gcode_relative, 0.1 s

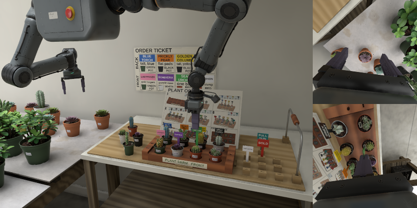R 216 -407 181, 0 0 -100, -99 -17 0, 1. L 213 346 272, 0 0 -100, -82 58 0, 94. Base. Camera -712 -786 567, 82 51 -27, 52 -85 -3

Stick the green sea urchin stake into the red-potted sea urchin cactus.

T1 G91 G1 X-0.3 Y-0.3 Z-2.8 A0.0 B0.0 C0.0 S0.2
